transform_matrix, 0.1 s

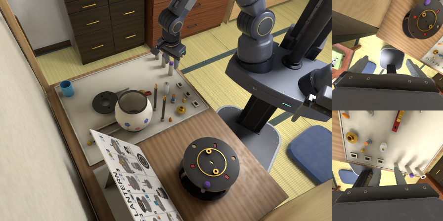R 283 -429 152, -16 2 -99, -10 -100 0, 37. L 430 117 339, 0 0 -100, 0 -100 0, 110. Base. Camera 954 -69 861, -51 -28 -81, -55 83 7
right matrix: 0.983 -0.096 -0.156 0.283 -0.094 -0.995 0.019 -0.429 -0.157 -0.004 -0.988 0.152; gripper: 0.037
left matrix: 1.000 -0.001 -0.001 0.430 -0.001 -1.000 0.000 0.117 -0.001 0.000 -1.000 0.339; gripper: 0.110
base: 0.000 0.000 0.000

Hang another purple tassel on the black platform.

right matrix: 0.972 -0.158 -0.172 0.244 -0.156 -0.987 0.028 -0.469 -0.174 0.000 -0.985 0.149
left matrix: 1.000 -0.001 0.000 0.430 -0.001 -1.000 -0.001 0.117 0.000 0.001 -1.000 0.339
